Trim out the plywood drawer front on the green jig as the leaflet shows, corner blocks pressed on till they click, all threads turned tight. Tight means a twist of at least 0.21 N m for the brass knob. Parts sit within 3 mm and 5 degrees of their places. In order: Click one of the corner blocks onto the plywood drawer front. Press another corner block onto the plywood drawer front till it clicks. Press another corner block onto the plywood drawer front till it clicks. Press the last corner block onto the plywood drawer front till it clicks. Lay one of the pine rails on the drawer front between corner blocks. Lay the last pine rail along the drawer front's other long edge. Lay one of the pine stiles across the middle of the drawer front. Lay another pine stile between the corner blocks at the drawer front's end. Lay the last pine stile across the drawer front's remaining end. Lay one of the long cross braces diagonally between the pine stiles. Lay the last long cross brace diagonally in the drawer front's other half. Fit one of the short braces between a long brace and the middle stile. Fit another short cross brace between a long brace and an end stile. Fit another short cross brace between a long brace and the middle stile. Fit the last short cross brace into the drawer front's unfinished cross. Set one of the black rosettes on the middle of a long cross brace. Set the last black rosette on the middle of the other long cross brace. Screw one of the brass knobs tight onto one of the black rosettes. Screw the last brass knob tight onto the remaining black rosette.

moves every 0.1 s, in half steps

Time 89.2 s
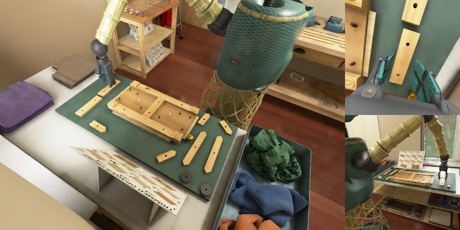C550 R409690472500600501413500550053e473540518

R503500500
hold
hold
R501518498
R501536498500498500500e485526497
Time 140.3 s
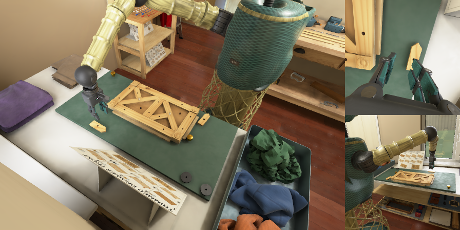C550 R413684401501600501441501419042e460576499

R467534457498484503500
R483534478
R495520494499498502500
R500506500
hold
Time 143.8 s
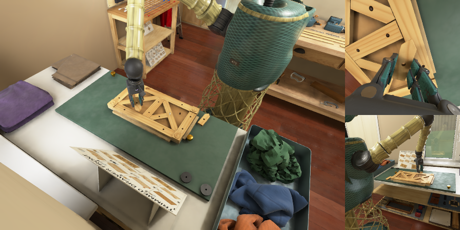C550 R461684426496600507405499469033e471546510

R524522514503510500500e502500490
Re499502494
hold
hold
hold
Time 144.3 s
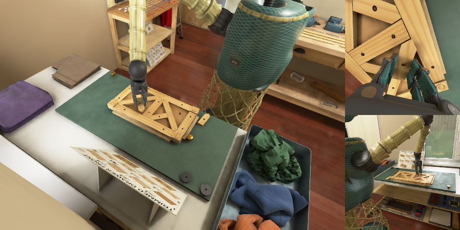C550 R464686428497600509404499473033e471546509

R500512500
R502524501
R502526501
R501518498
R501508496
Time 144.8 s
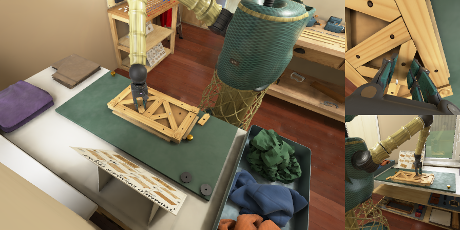C550 R464691428497600509404499473033e470548506

R502504494498500499500
R502506497491500496500
R502510501483500496500
R500512503486500495500
R500514503
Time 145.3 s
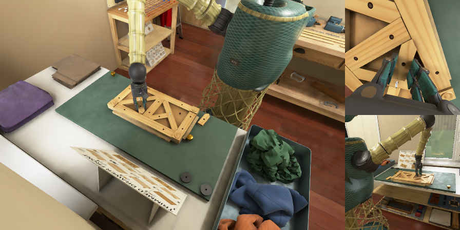C550 R464693428499600500404500474033e468550511

R500512500
R502506501
hold
hold
hold
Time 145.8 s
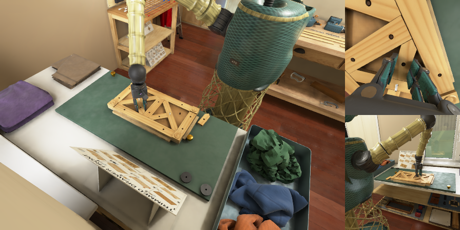C550 R464695428500600500404500473033e467551511

R500500500500500500510
R500502500500500500509
hold
hold
R501496498
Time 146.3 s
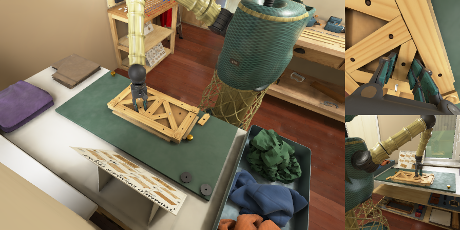C550 R464695428500600500404500473042e467551511

R501478498
R506456499e509478521
R527442497500506500500e517466517
R550442491500514500500e528454502
R575462484502522501500e534452475
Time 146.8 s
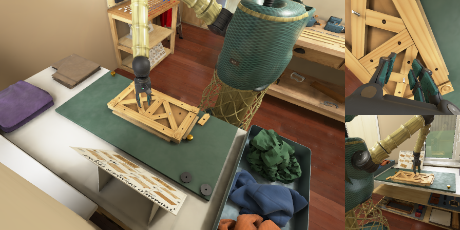C550 R471683426500600500402500480042e471544514

R591484481502526501500e539456452
R600496480500528500500e544458438
R601498481501530498500e549460434
R601500481501530498500e551464431
R600500480500528500500e556466431
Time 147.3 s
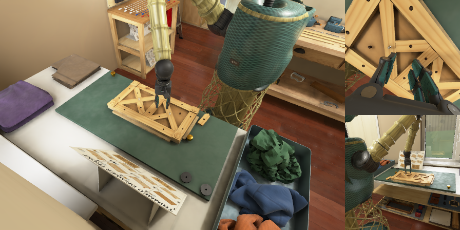C550 R496682421499600501400499505042e484532497

R601500481498528499500e561466431
R601500481500528497500e567468430
R601498481501530498500e571470430
R599500481500530500500e576472431
R600500480498528499500e580474432
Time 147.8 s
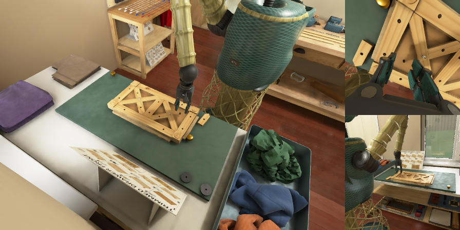C550 R526682415499600500406499535042e504523477

R600500480500528497500e584478437
R601502481501528498500e588482437
R597504480500528500500e587486442
R586512482498524499500e581494444
R571524486500520497500
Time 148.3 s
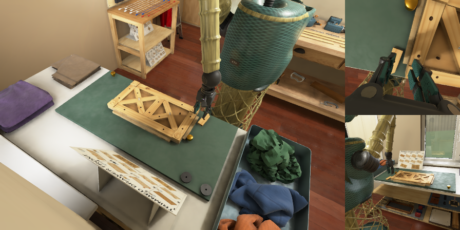C550 R551684410499600500418499557042e529518459

R547532492500514497500
R522532496
R508520499500502500500
hold
R500500500
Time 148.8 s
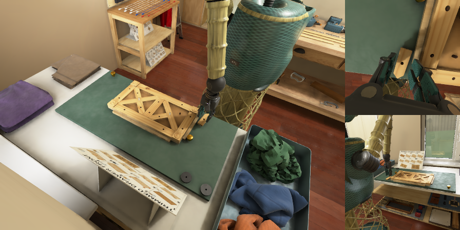C550 R556689409500600501421499561042e538520451

hold
hold
hold
R500516500498500499472
R499532502
R500532500
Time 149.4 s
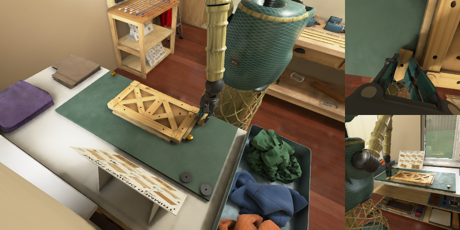C550 R556694409500600500421500561016e539523448

R500522500
R500516500
R500512500
R505508496
R510508492
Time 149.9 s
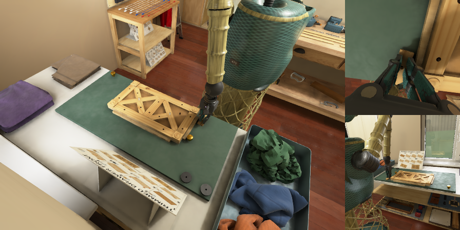C550 R556696409500600500421500561014e542525445

R515508489
R515508489
R511506491
R503502495
R500494500
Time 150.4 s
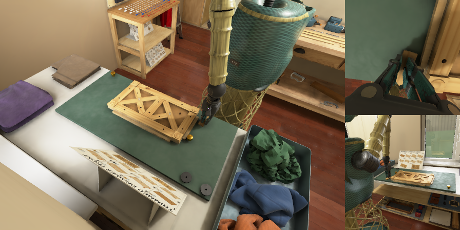C550 R559696407500600500421500561014e544525443

R500486500
R500486500
hold
hold
hold
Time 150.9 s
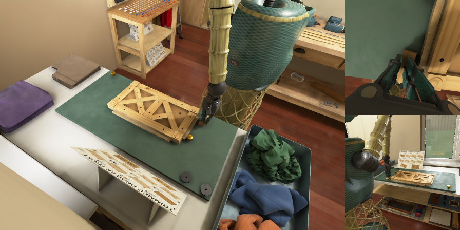C550 R559694407500600500421500561014e542524445

R500500500500498500525
Re494502501
R500500500500500500500
hold
R501500506
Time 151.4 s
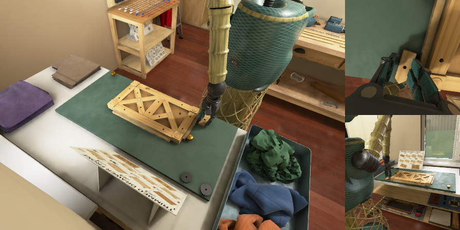C550 R559694407500600500421500561039e541524446

R497502515
R496500517500502500500
hold
R500506500
R500520500
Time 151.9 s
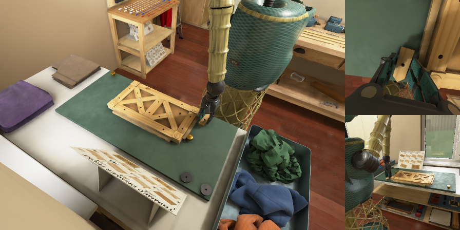C550 R558695409500600500421500561039e543523446

R500524500
R501518498
R500510500
hold
R500500500
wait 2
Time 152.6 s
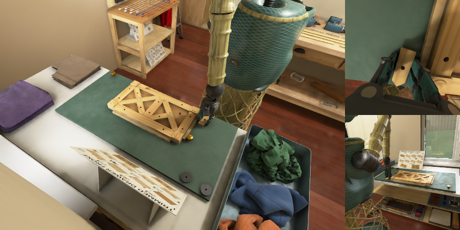C550 R558699409500600500421500561039e545526442

R500500500500500500461
hold
hold
hold
R500486500
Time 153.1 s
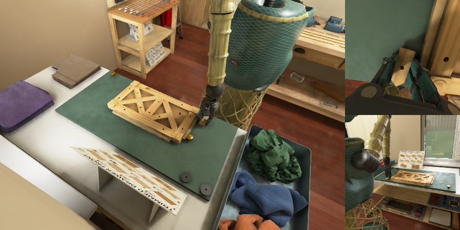C550 R558699409500600500421500561033e545526442

R500464500e481476531
R490442503499504502500e472462551
R475428507499512502500
R459434510499522502500
R442458513499530502500
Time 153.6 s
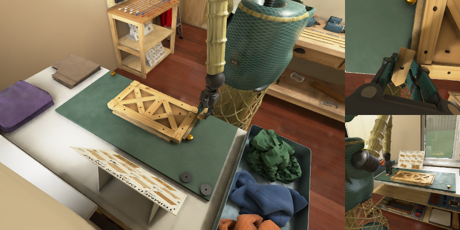C550 R553684411499600499427500568033e538516456

R432480513498534503500
R429494514497536505500
R429498514497538505500
R431502515498536506500
R434504514499534504500e496500502
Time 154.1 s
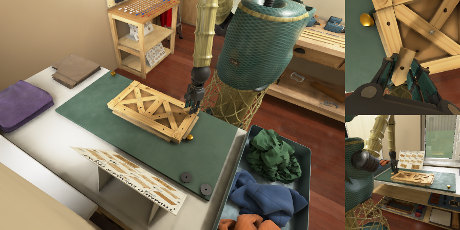C550 R536682414496600497451501587033e536513462

R439508513499532504500e494504498
R450514512499526504500e501508488
R467522509499516504500e506514477
R483520503499510502500e508512479
R493510500499504502500e508506489
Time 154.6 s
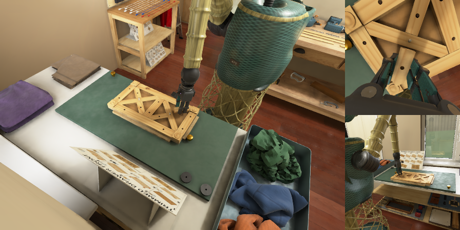C550 R522686418493600498473500596033e535515459

hold
hold
hold
R500512500
R499522502
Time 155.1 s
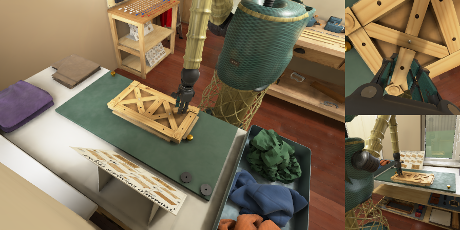C550 R522687418492600497474500596033e535516458

R500524500500502500500
R501518498
R504510501
R506504502501500498500
R504506501502500490500
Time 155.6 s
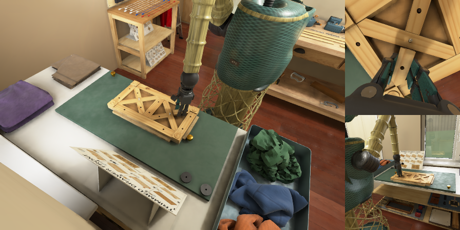C550 R522691418492600498475500597033e536519453

R500510500504500483500
R497510500503500485500
R498512499
R501508498
R501506498
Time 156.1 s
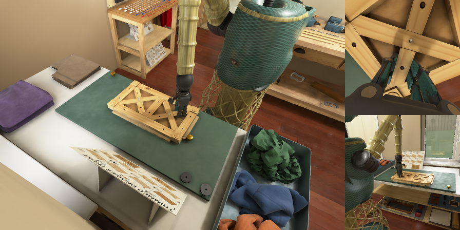C550 R522694418501600500474500597033e521523458

R500504500
hold
hold
hold
R500500500500500500510
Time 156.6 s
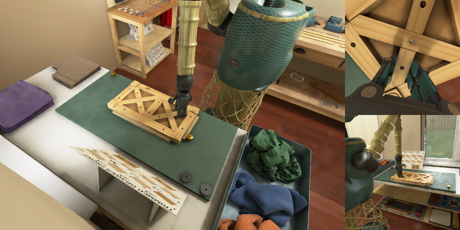C550 R522695418500600500474500597033e522524458

R500500500500500500509
hold
hold
R501488498
R501466498
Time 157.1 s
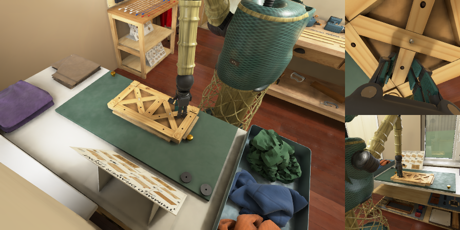C550 R522694418500600500474500597042e522523459

R504448483500496500500
R510444461500494500500e492478536
R516456433500490500500e492496511
R521478412500488500500e495516482
R524494400500486500500
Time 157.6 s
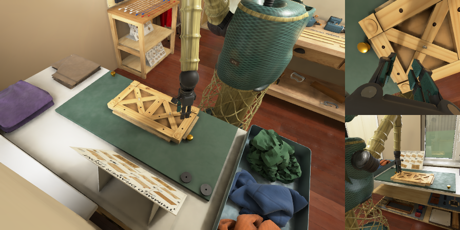C550 R525682404500600500468500595042e521520463

R525500398500486500500
R527500399500486500500
R527502399498486499500e498542454
R526502396498484499500e498544454
R525502398500484500500e503546453
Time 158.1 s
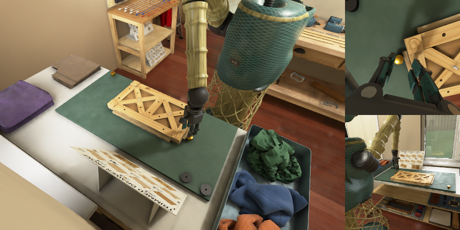C550 R531682376501600501455500589042e521531450

R527500399499486502500e506546453
R526500401497486500500e509546453
R524500400498486499500e515548452
R525500398498486499500e516554450
R525500398497486500500e517556451
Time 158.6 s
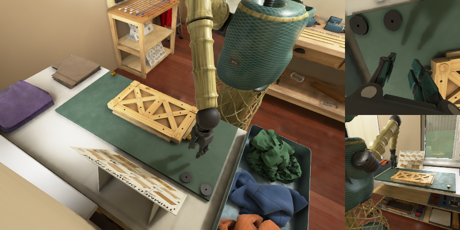C550 R538682348501600501443499582042e524545436

R527500399497486500500e520560451
R526502401497486500500e523564450
R525502398497484500500e528566449
R522510406499486502500e530570450
R522520417499488502500e525578454
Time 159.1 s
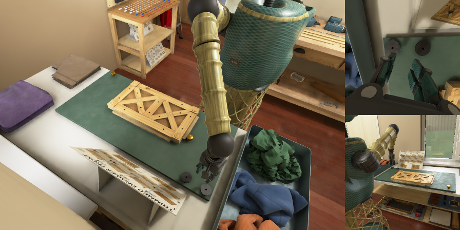C550 R544682323500600501433500574042e531563422

R515530440497492500500e507576466
R507536466497496500500e495558482
R502528487
R502514497
hold
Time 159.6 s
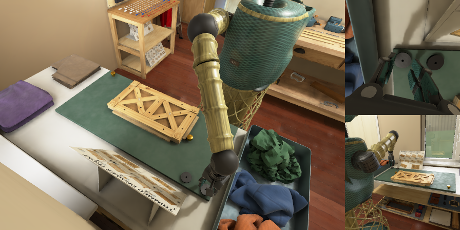C550 R547690312500600501429500571042e532576417

hold
hold
hold
R499518502500498500516
R497536500
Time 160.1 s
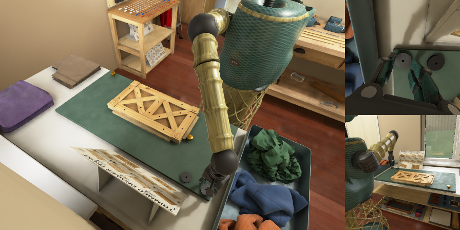C550 R547691312500600500429500570043e532577417

R497542500
R500534500
R502522501e494518498
R500512500e488518499
Re490508503
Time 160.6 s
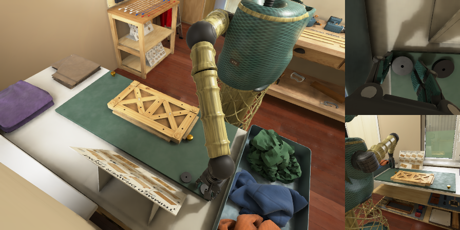C550 R546699312500600501429500570058e531583416

R500500500
hold
hold
R500500500500500500460
R500500500500500500460
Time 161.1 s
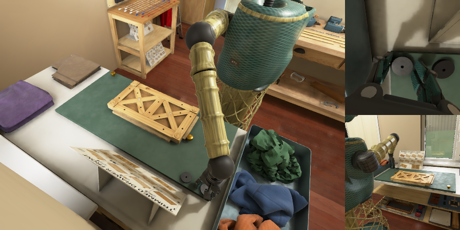C550 R546699312500600500429500570058e530583416

R500500500499500502460
R500500500500500500490
R500496500500500500490
R500478500500500500490
R499452504
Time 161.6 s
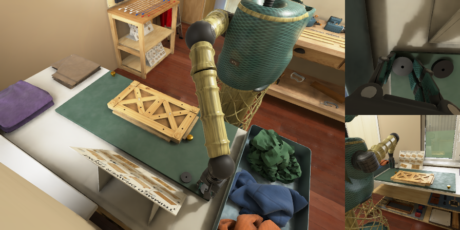C550 R546699312500600500429500570046e531582416

R495430518e485448521
R486424534500498500500e472432536
R475442560501496498500e459426547
R467468585501494498500e449430555
R462486596503494500500e446438560
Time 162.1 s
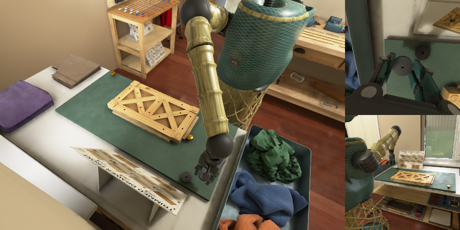C550 R542682324500600499427500568046e522564426

R460494599503494500500e446446560
R460500599503494500500e449452559
R459500601501494498500e452454561
R461500600501494498500e456458562
R460500602503494500500e458460563
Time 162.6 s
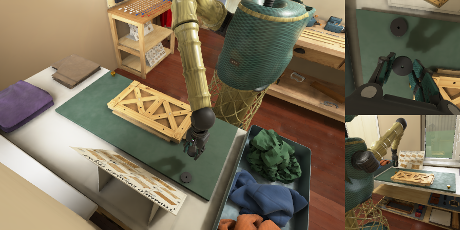C550 R531682351500600499423501564046e509549443

R460498599503494500500e458464563
R460500599502494501500e460466564
R460500599502494501500
R461500600503494500500
R461498600503494500500e463472570
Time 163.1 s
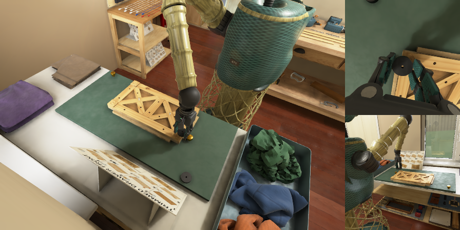C550 R521682379500600500420500560046e499539461

R460498599503494500500e465476571
R461500597501494498500e469476571
R462500596500494500500e472478571
R465502588502494501500e474484565
R470506577502494501500e478490553
